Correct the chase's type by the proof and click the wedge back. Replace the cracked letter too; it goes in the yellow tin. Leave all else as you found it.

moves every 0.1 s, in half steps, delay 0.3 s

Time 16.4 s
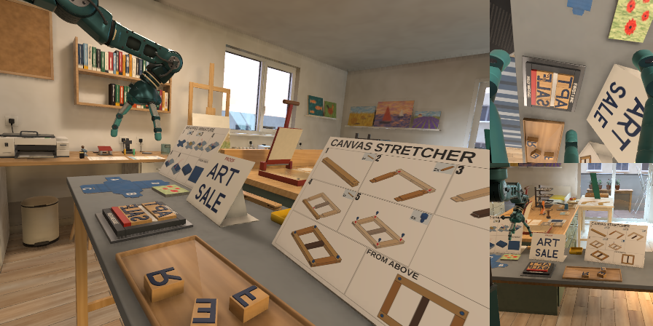C508 R422510452500600500595500531148t500416653i573542653m427542653e393432414

hold
R507504493500502500500
R519510484502508500500
R535518467502516500500
R552526451504522498500
R562534438504526496500
R568536431504530496500
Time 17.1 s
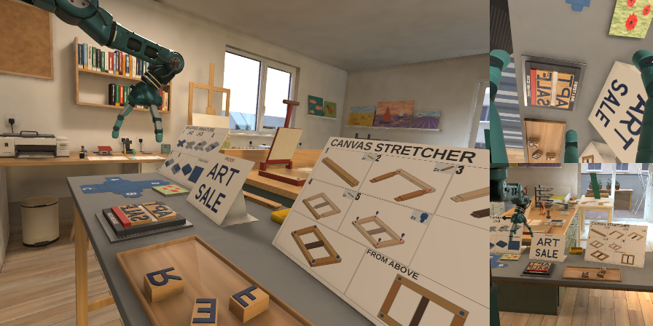C508 R424512450500600501596500528148t500416653i573542653m427542653e394433413

R568538429503530494500
R568540429505530491500
R559536440505524489500e513558449
R546530454505518489500e498576454
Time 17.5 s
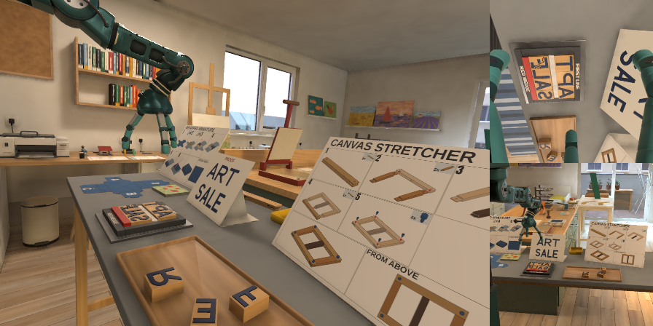C508 R437519437503600503600497509148t500416653i573542653m427542653e401437404

R535522463505512489500e497562464
R535520465505510489500e501534470
R540524456507510485500e498546462
R553530441510510479500e487568449
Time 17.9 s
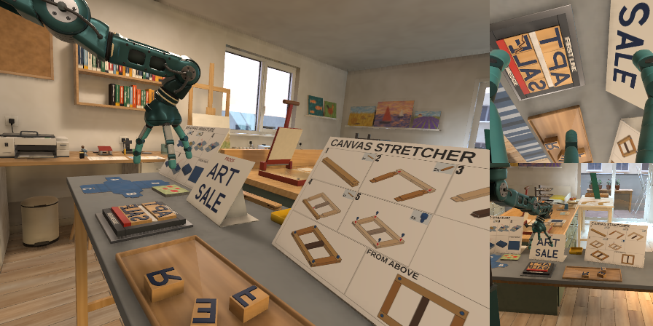C508 R449525426510599506599490492148t500416653i573542653m427542653e403449393

R557532424512508473500
R554528413513504469500
R542520412511502469500
R528514415509500471500
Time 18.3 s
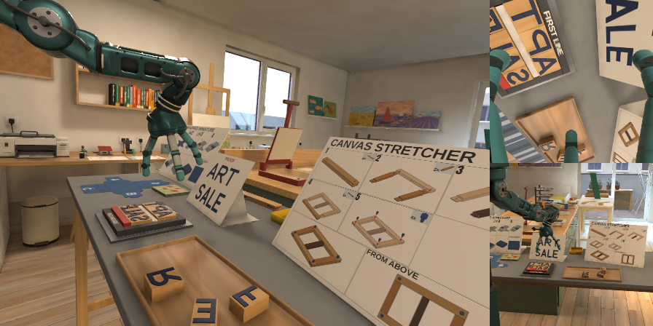C508 R458531415522597510597479484148t500416653i573542653m427542653e402459384

R518508434506500477500
R510504453502500484500
R506500475501500490500
hold
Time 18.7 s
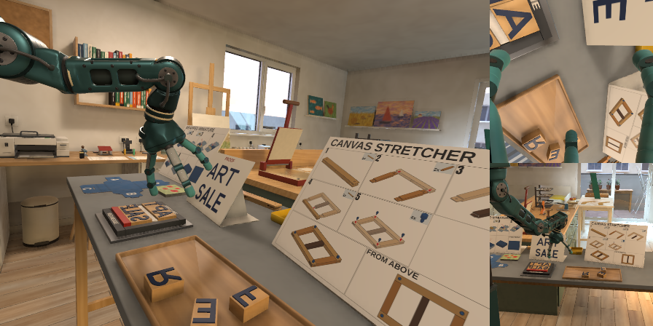C508 R467534398542589517590461481148t500416653i573542653m427542653e395475371

hold
hold
hold
Rt500498499i502501499m498501499
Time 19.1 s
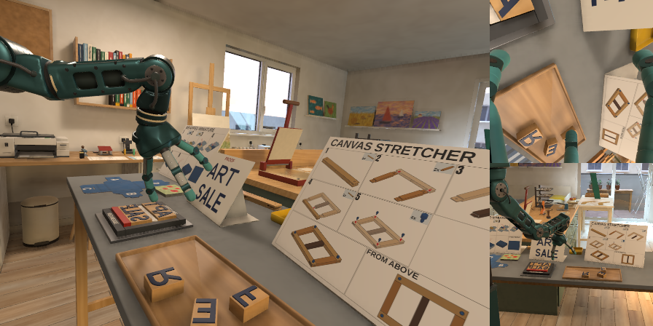C508 R468535393547586518588456481148t500416653i573542653m427542653e392480367

Rt500491495i508505495m492505495
Rt500482489i515509490m485509490
Rt500479486i519511487m481511487
Rt500483487i515509488m484509488
hold
Rt500497496
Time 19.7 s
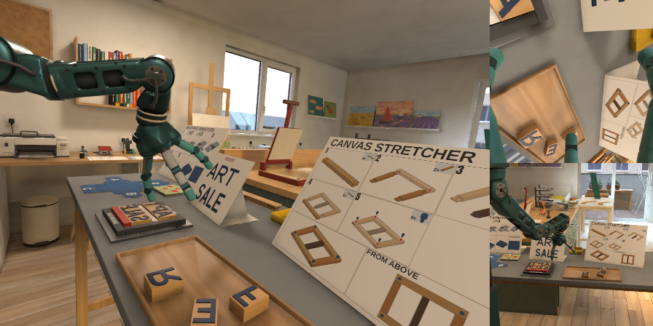C508 R468535393547586518588456481148t500407648i579546649m421546649e392480367

Rt500500499
Rt500504503i499500500m501500500
R496502500500502502500t500510509i494497504m506496504
R490502503502506504500t500513510i490494507m511494507
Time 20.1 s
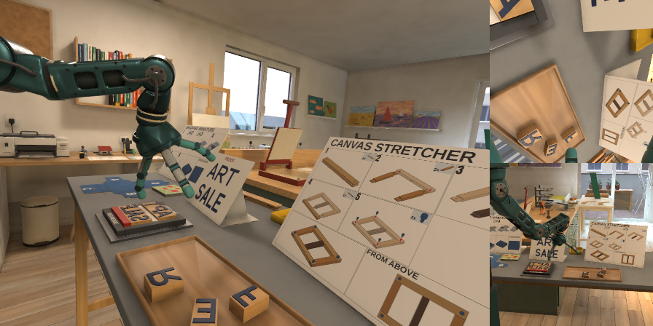C508 R468535393547586518588456481148t500391635i593554638m405555637e392480367

R484502503505510508500t500501500i498499501m502499501
R480502506505514510500t500506502i489494506m510494506
R472504507507520511500t500500501i497498502m503498502
R461508512509526513500t500502502i497498503m505497504
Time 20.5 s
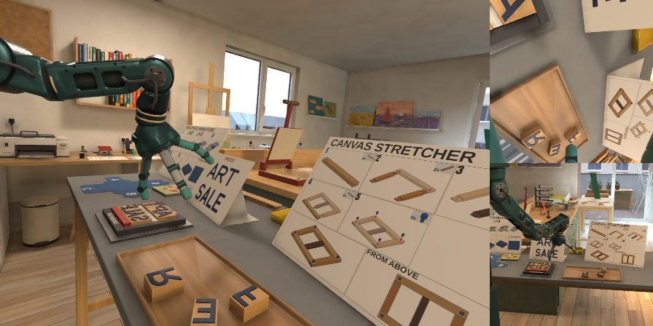C508 R467535394546587518588458478148t500401644i587550643m412551642e391480367

R455510512509530515500t500501502
R455508512510532517500t500505502i494497503m506496503
R455508512510532517500t500516506i479488508m521488508
R457508512508532519500t500503501i496497502m504498502
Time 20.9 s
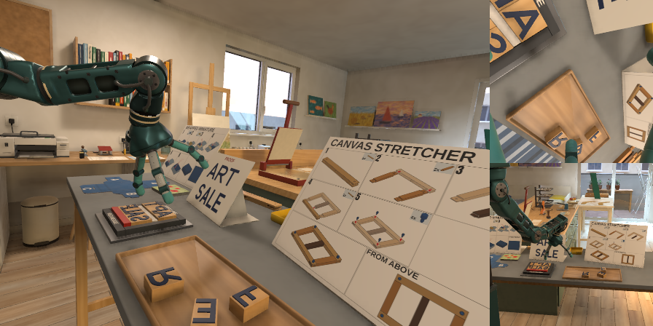C508 R460536395541590516586467462148t500402644i583548645m417548645e388483367

R457508512506532520500t500508503i489494505m511494505
R459506512504532520500t500494499i511506496m490506497
R457508512504532520500t500494498i510506495m490506496
R459508512504532518500m489506495
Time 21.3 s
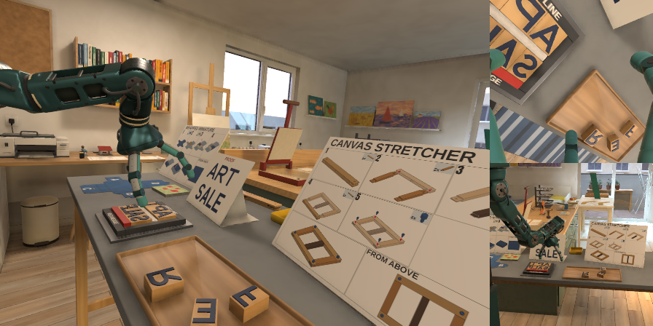C508 R451538398532594512578481441148t500411648i572541651m428542650e382488366

R457510512504532518500
R457508512502534518500i502501499
R457508512501534516500
R457508512499534516500
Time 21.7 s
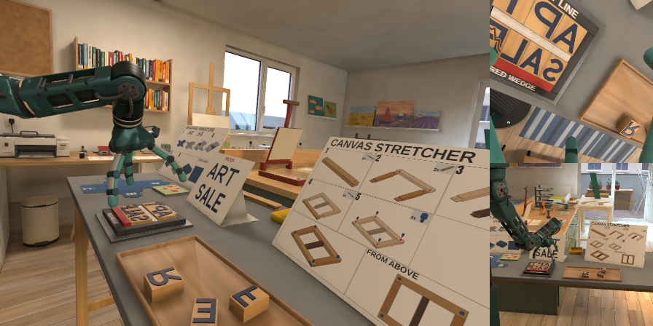C508 R442540400522597508564492424148t500405646i581547646m418547647e378491366

R457508512499534514500
R457508512499534514500
R459508512497532514500
R463506512497530512500
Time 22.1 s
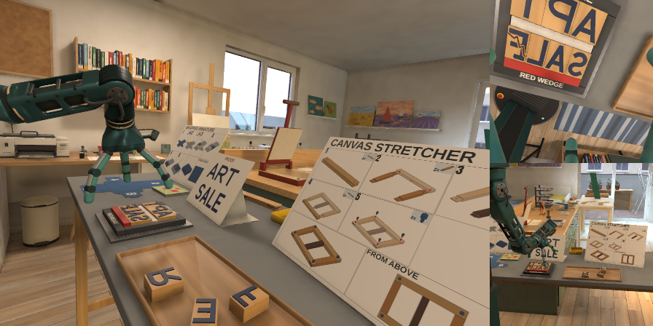C508 R432541403511599504544499410148t500404646i582548646m418548646e372495366

R471506509497524510500
R480504504499514506500
R488502503500508504500
R492502503500508502500
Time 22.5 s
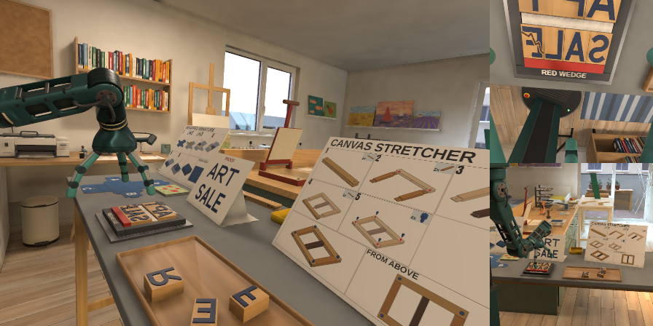C508 R424543405503600501522500403148t500404646i582548646m417548646e365498366

R494502503
hold
hold
R498502498
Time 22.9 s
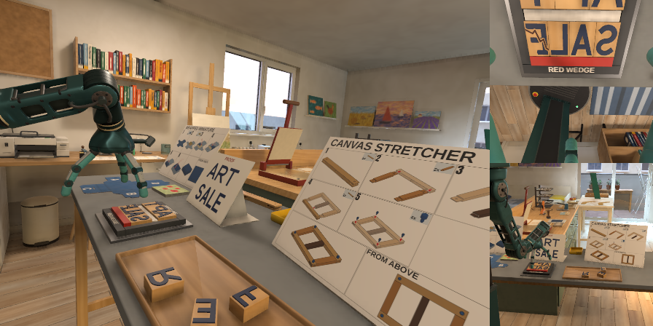C508 R421543406500600501515501401148t500404646i582548646m417548646e363499366

R489516489
R480532480498500500500
R476546478
R480552482
R489552489
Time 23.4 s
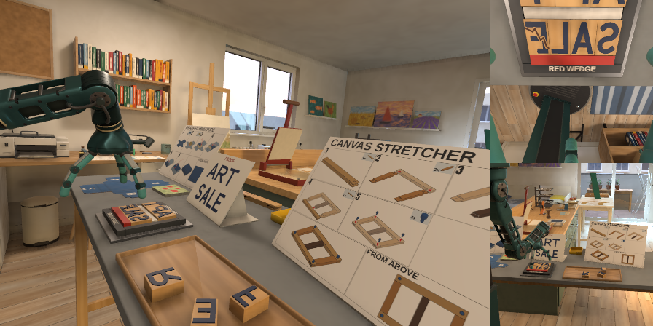C508 R420545405500600500515500401148t500404646i582548646m417548646e361499366

R498546496
R500538500
R500530500
R500518500
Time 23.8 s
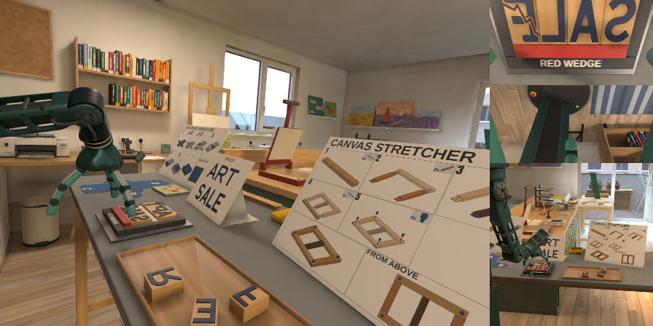C508 R416555401500600500515500401148t500404646i582548646m417548646e356501363

hold
hold
Rt500504503i498499502m503498502
Rt500509506i493496505m508496505
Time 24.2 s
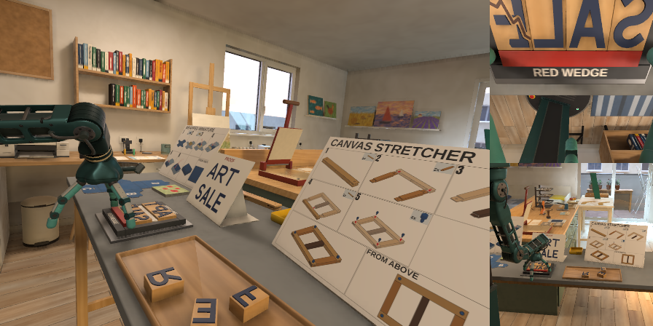C508 R416561401500600500515500401148t500404645i583548646m417548646e356501363

Rt500513507i490494507m511494507
Rt500513506i488493506m510494505
R498504498498502502500t500512504i488493504m509495503
Rt500510503i488493503m509495501
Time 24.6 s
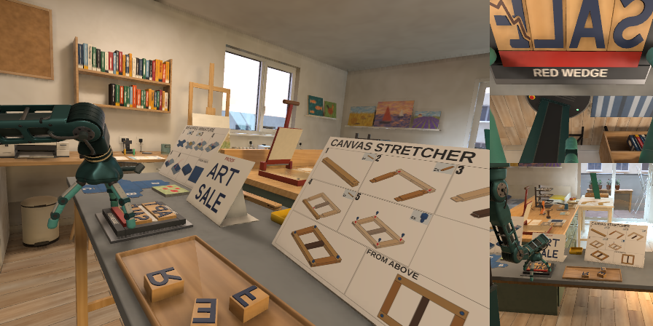C508 R416561401500600500515500401148t500405647i582547647m420546647e356501363

Rt500509502i492495502m511494500
Rt500502501i495497503m506497503
Rt500514504i480489507m519489504
Rt500526506i465480507m532482502
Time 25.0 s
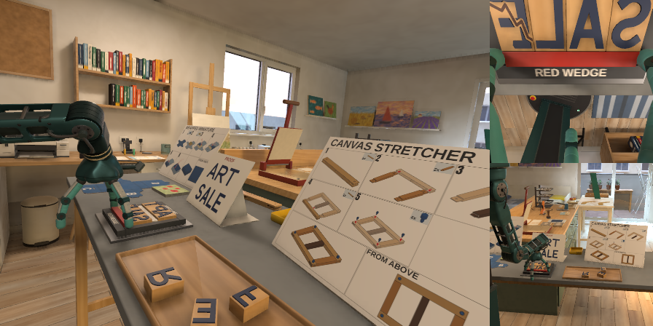C508 R417560401501600501515501401148t500413650i575543650m432539653e356501363

Rt500529506i461477506m535480500
Rt500536506i454474504m530483492
Rt500543502i452472499m520488490
Rt500535502i461478501m502499495
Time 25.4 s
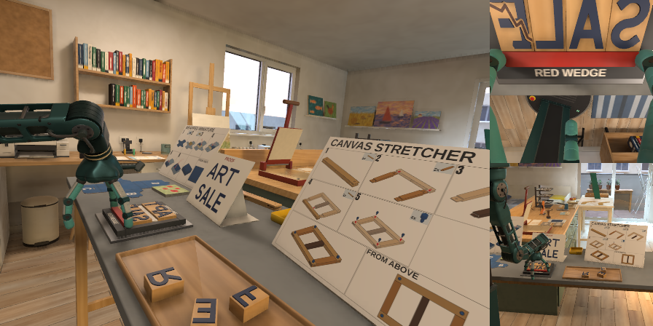C508 R417560401501600501515501401135t500414651i573542651m451529657e356501363

Rt500528503i470482503m486508502
Rt500525504i472484504m491505505
Rt500521505i477487505m485509503
hold
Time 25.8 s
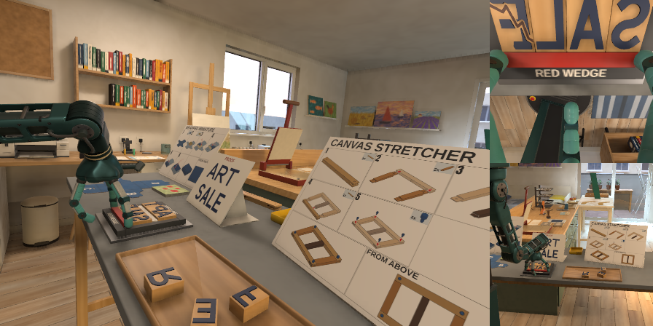C508 R417560402501600501515501401111t500416650i573542650m480511648e356501363

R498508496
hold
Rm498501500
hold
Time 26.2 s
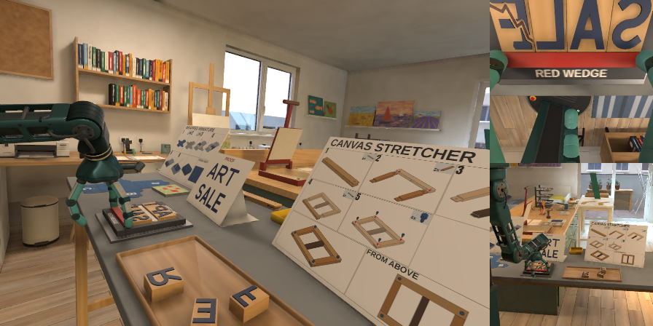C508 R417560402501600501515501401124t500415649i573542650m464521653e356501363

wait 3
R498504496
R498500496
R498496496
R498494496
R498492496
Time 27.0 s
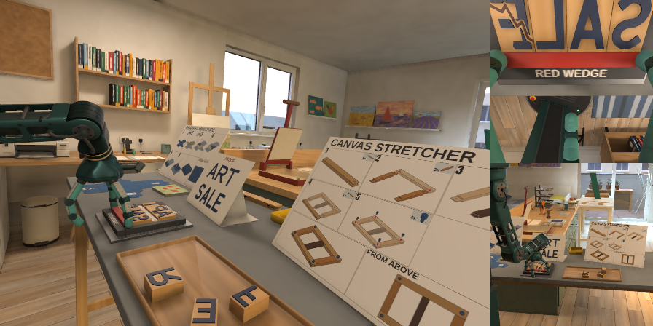C508 R417560402501600501515500401127t500415649i573542650m460523653e356501363

R498492498
R498490498
R498488498
R500490498
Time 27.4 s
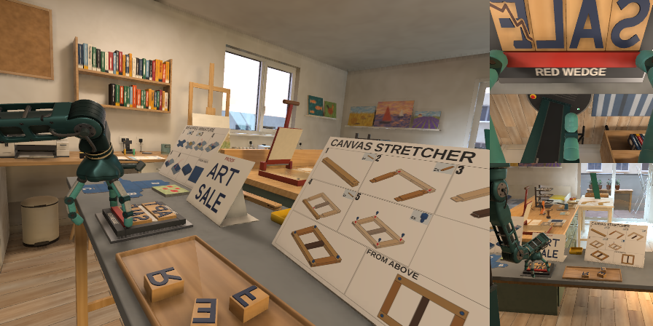C508 R417559401500600500515500401127t500415650i573542650m460523653e356501363

hold
hold
hold
R500490500t500513503i486492504
